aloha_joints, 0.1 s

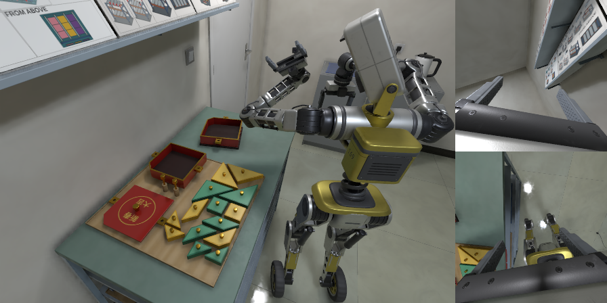R joints 110 5 -77 106 -67 98 -75, 274 52 1153, 0 0 -100, 0 -100 0, 110. L joints 58 45 -38 126 67 104 -64, 230 326 1400, -55 57 61, 22 81 -55, 110. Torso joints 457. Base. Camera -727 479 1664, 78 4 -62, 6 -100 2
[1.016, 0.780, -0.663, 2.197, 1.176, 1.808, -1.117, 1.00, 1.915, 0.082, -1.349, 1.846, -1.170, 1.705, -1.312, 1.00, 0.457, 0.000, 0.000, 0.000]

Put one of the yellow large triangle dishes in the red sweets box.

[1.044, 0.592, -0.470, 2.227, 1.352, 1.820, -1.103, 1.00, 1.914, 0.083, -1.350, 1.847, -1.171, 1.705, -1.312, 1.00, 0.457, 0.000, 0.000, 0.000]
